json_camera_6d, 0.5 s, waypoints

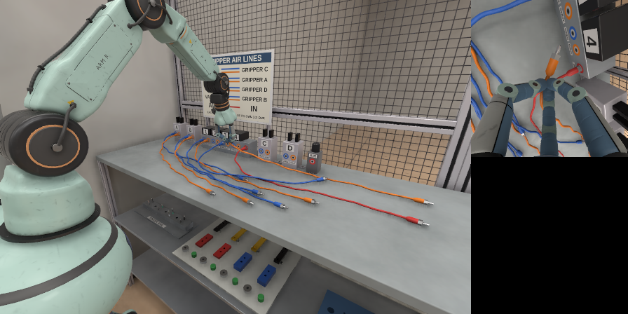R -22 -75 971, 19 80 56, 98 -20 -5, 0, tips 0 -13 145, 6 -1 149, -4 1 148. Base. Camera 366, -2 -94 -34
{"arm": {"position": [-0.022, -0.075, 0.971], "rotation": [-0.078, -0.560, 0.825, 0.978, -0.205, -0.046], "gripper": 0.000, "thumb": [0.000, -0.013, 0.145], "index": [0.006, -0.001, 0.149], "middle": [-0.004, 0.001, 0.148]}, "base": [0.000, 0.000, 0.000]}

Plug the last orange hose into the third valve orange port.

{"arm": {"position": [-0.080, -0.072, 0.993], "rotation": [0.301, -0.633, 0.713, 0.908, -0.038, -0.417], "gripper": 0.011, "thumb": [0.000, -0.003, 0.140], "index": [-0.016, -0.010, 0.134], "middle": [0.016, -0.009, 0.134]}, "base": [0.000, 0.000, 0.000]}
